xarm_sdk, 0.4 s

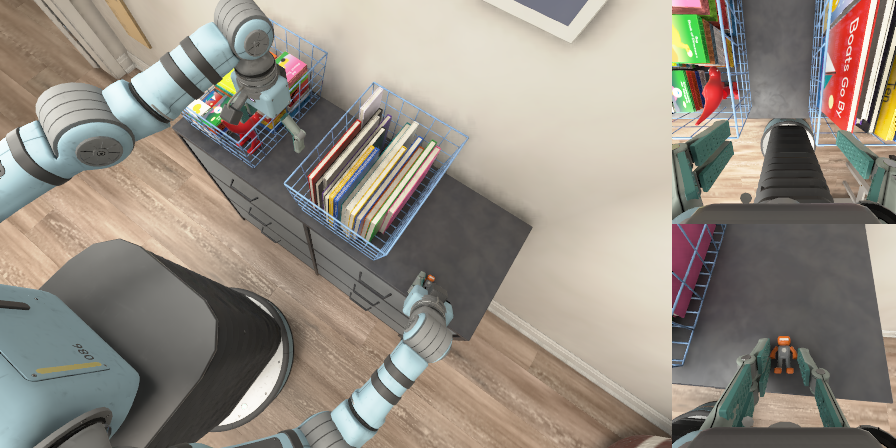R 517 -406 27, 55 4 -84, 8 -100 0, 35. L 541 36 224, 0 0 -100, 0 -100 0, 120. Camera 301 -286 768, 27 18 -94, 59 -80 2
right.set_servo_cartesian([517.2, -405.6, 27.5, -180.0, -33.2, 4.4])
right.set_gripper_position(248)
left.set_servo_cartesian([541.1, 36.0, 223.7, -180.0, 0.0, 0.0])
left.set_gripper_position(850)

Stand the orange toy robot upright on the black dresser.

right.set_servo_cartesian([517.4, -405.8, 27.1, -179.9, -32.8, 4.4])
right.set_gripper_position(395)
left.set_servo_cartesian([541.4, 35.9, 223.5, -180.0, 0.0, 0.0])
